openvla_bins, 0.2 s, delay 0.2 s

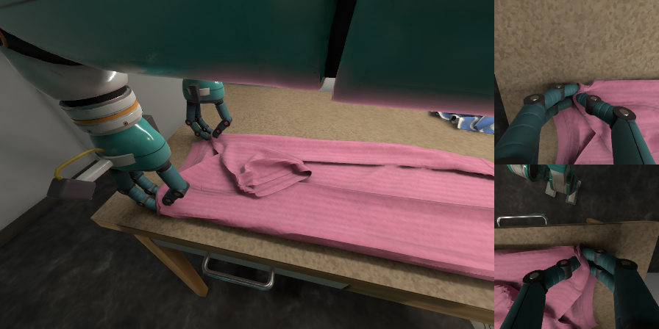R -137 60 280, 5 73 68, -98 -10 18, 0, tips 0 -2 140, 12 13 144, -12 15 143. L -89 -80 429, 4 73 68, 98 11 -18, 0, tips 0 7 140, 12 -6 144, -12 -14 143. Base. Head 34 43. Camera 1051, 0 -73 -68

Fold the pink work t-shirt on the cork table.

128 128 128 128 128 128 0 128 130 128 128 126 128 128 125 129 128 129 129 128 128 128 0 128 125 128 128 130 128 128 130 128 128 128 128 128 128
